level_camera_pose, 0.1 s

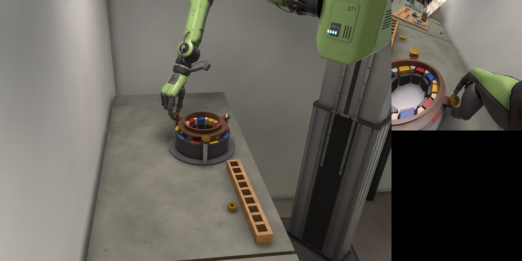R -63 610 1173, 1 100 -1, -58 0 -81, 19, tips 10 24 124, 20 70 126, 6 45 71, -10 42 63. Base. Camera 725, 1 50 86, 100 -2 0
R484653543501600499442500419019t500500500i500500500m500500500r500500500 B500500500

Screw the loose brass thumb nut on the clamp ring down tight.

R484653543501600499442500419008t486508500i513492500
